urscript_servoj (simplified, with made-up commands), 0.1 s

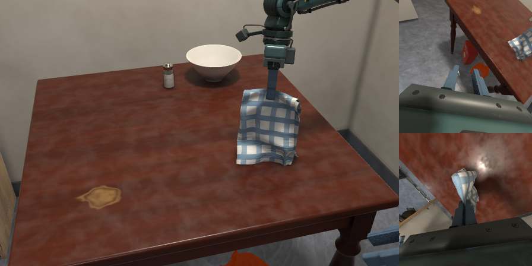R joints -25 106 20 96 -63 74 34, 428 -436 175, 12 24 -96, -42 -87 -27, 3. L joints 81 46 -84 127 -127 57 49, 455 40 171, 53 -51 -67, -66 -75 5, 32. Torso joints 312. Camera 806 380 664, -20 -80 -56, -97 24 -1
right: servoj([-0.4312, 1.8519, 0.3567, 1.6671, -1.0979, 1.2950, 0.5993])
right: rq_move(247)
left: servoj([1.4130, 0.8052, -1.4591, 2.2211, -2.2123, 0.9897, 0.8518])
left: rq_move(182)
set_torso([0.312])

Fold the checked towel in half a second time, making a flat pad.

right: servoj([-0.3241, 1.6685, 0.3099, 1.6332, -1.1656, 1.3536, 0.5052])
right: rq_move(242)
left: servoj([1.4134, 0.8046, -1.4591, 2.2215, -2.2132, 0.9912, 0.8529])
